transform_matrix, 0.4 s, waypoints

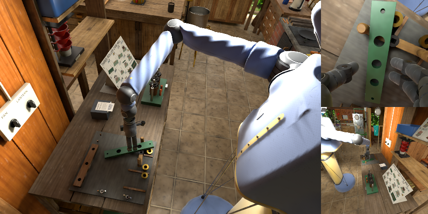R 699 -48 99, 0 2 -100, -56 83 2, 62, tips 0 -43 177, 15 41 178, -15 41 178. Base. Camera 396 560 1116, 16 -67 -73, -95 -31 7
matrix: -0.827 -0.563 -0.004 0.699 -0.562 0.826 0.024 -0.048 -0.010 0.022 -1.000 0.099; gripper: 0.062; thumb: 0.000 -0.043 0.177; index: 0.015 0.041 0.178; middle: -0.015 0.041 0.178
base: 0.000 0.000 0.000

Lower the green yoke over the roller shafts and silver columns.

matrix: -0.848 -0.529 -0.036 0.699 -0.530 0.847 0.032 -0.036 0.014 0.046 -0.999 0.077; thumb: 0.000 -0.043 0.176
